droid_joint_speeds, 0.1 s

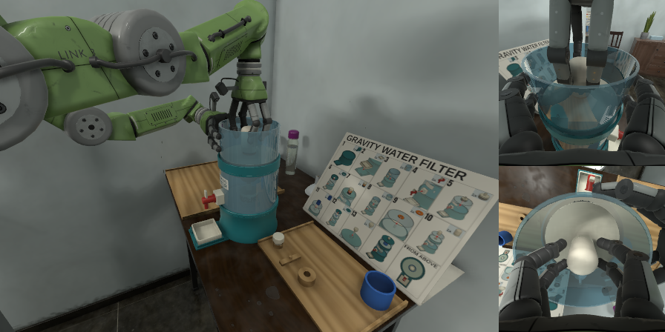R joints -21 4 81 25 125 141 58, 533 -23 295, 0 0 -100, 3 100 0, 44, tips 18 -30 147, 18 30 147, -18 30 147, -18 -30 146. L joints 8 1 29 67 118 -114 43, 530 14 282, 11 -98 -17, -99 -11 0, 126, tips 18 78 143, 18 -82 142, -18 -80 143, -18 76 144. Torso joints 790. Base. Camera 160 -473 471, 58 70 -42, 77 -64 1

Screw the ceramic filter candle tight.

[0.00, 0.01, 0.23, -0.37, 0.17, -0.24, -1.84, 0.65, 0.000, 0.000, 0.000, 0.000, 0.000, 0.000, 0.000, 0.000, 0.000, 0.000, 0.000, 0.000, 0.00, 0.00, 0.00, 0.00, 0.00, 0.00, 0.00, 0.00, 0.000, 0.000, 0.000, 0.000, 0.000, 0.000, 0.000, 0.000, 0.000, 0.000, 0.000, 0.000, 0.000, 0.000, 0.000, 0.00]
